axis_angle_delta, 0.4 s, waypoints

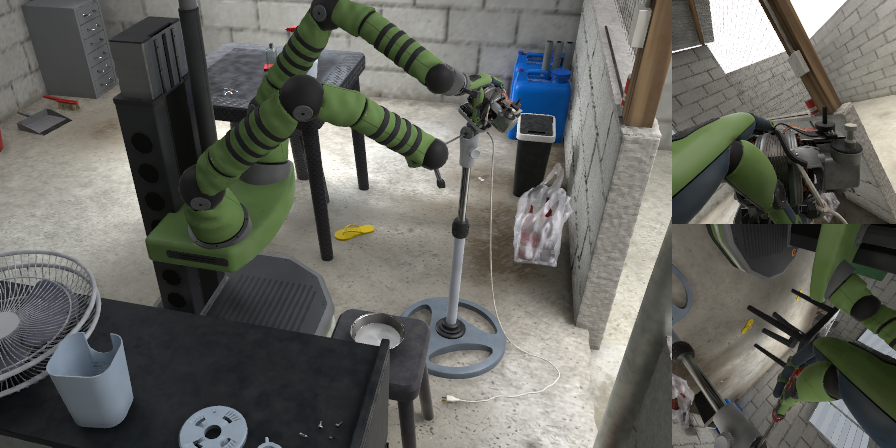R 617 136 847, 34 90 -26, -89 22 -40, 11, tips 8 33 146, 23 51 142, 3 68 143. L 744 260 939, 29 38 -88, -46 -75 -47, 84, tips 14 8 143, 23 -96 144, 5 -86 143. Camera 788 -1491 1712, -23 79 -56, 96 26 -3

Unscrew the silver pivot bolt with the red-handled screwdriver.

right position: 0.1 0.2 0.9; rotation: -0.55 -0.84 0.00 47.1; gripper: 0.0; thumb: -0.1 2.6 -0.5; index: -0.1 -0.1 -0.1; middle: 0.1 -2.7 -1.3
left position: -0.1 -0.2 0.4; rotation: -0.47 -0.53 0.70 0.5; gripper: 6.9; thumb: 0.3 -3.3 0.2; index: -0.1 1.6 0.2; middle: 0.0 1.9 -0.6
